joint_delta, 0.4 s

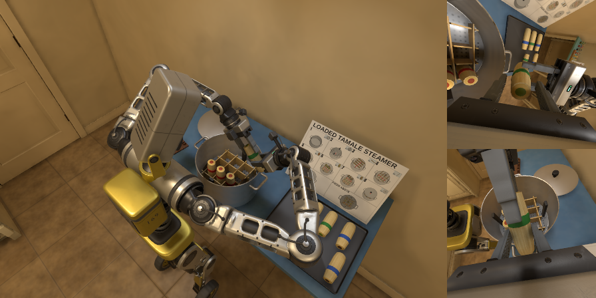R joints 114 76 -104 116 -45 68 125, 365 -190 287, 0 71 -71, 100 1 0, 41. L joints 114 15 -97 102 117 -41 82, 364 -151 316, 0 -70 -71, 0 -71 70, 60. Torso joints 472. Base. Camera -181 -513 1109, 47 43 -77, 66 -75 -2

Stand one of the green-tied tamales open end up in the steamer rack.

R500500500500501500500496 L500500500499500500500492 B500500500
